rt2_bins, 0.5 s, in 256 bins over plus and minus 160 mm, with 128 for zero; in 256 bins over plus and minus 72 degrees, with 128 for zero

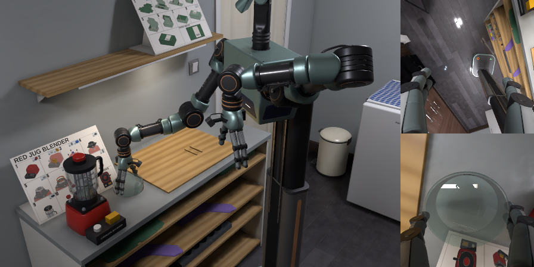R 542 -305 56, 0 1 -100, 65 76 0, 126, tips 0 -78 143, 12 75 146, -12 75 146. L 314 326 506, 0 0 -100, 0 -100 0, 126, tips 0 75 145, 12 -74 147, -12 -74 147. Base. Camera 789 1354 1158, -30 -83 -46, -94 35 -2

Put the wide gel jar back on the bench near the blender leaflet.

0 128 127 128 128 128 128 10 128 128 128 128 128 128 128 128 128 128 128 128 128 128 128 0 128 128 128 128 128 128 128 128 128 128 128 128
